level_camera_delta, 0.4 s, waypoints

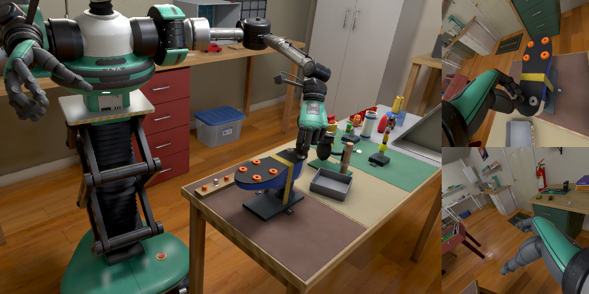R -255 205 558, 81 53 -25, -26 -6 -96, 96, tips 15 -12 123, 21 106 124, 4 106 125, -13 107 122, -28 104 102. L 251 444 858, 0 100 2, 17 -2 99, 5, tips 17 -36 124, 23 -56 124, 6 -58 125, -10 -42 56, -22 -41 51. Base. Camera 614, 2 46 89, 100 -5 0

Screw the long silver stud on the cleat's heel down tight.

R501500500500500500500 L502499499499597501495t497486495i499505498m500508496r499500499l500500500 B500500500
